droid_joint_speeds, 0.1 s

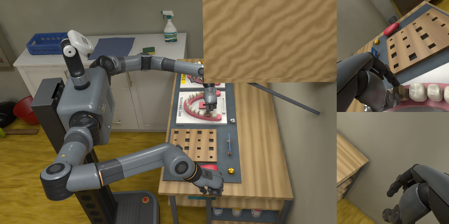R joints 85 114 -85 120 88 -50 30, 539 -429 330, 0 -1 -100, 100 -1 0, 13, tips 17 26 123, 25 66 125, 6 44 75, -13 40 67. L joints 42 53 -40 80 100 -71 -65, 603 233 85, 2 -2 -100, -9 100 -2, 4, tips 16 -32 124, 25 -59 125, 6 -45 64, -14 -42 57. Torso joints 769. Camera 473 -1008 1270, -6 73 -69, 100 -1 -9

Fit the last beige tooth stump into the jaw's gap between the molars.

[0.00, 0.01, 0.00, 0.01, -0.01, -0.01, 0.01, 0.86, 0.000, 0.000, 0.000, 0.000, 0.000, 0.000, 0.000, 0.000, 0.000, 0.000, 0.000, 0.000, -0.03, -0.02, 0.00, -0.03, -0.01, 0.03, -0.02, 1.00, 0.000, 0.000, 0.000, 0.000, 0.000, 0.000, 0.000, 0.000, 0.000, 0.000, 0.000, 0.000, 0.000]
